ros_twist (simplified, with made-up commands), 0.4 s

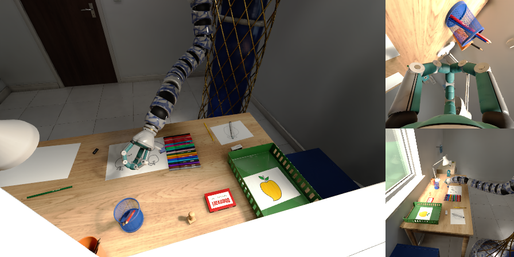R 993 12 130, 89 9 -46, 40 36 84, 0, tips 0 -7 134, 6 4 134, -7 4 134. Camera 1210 386 686, -65 -35 -68, -50 86 4

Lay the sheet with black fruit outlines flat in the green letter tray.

twist: {linear: {x: -0.071, y: -0.067, z: -0.081}, angular: {x: 0.15, y: 0.58, z: -0.34}}
gripper: {position: 0.000}
thumb: {thumb_x: 0.000, thumb_y: 0.000, thumb_z: 0.000}
index: {index_x: -0.003, index_y: 0.000, index_z: 0.000}
middle: {middle_x: 0.000, middle_y: 0.000, middle_z: 0.000}
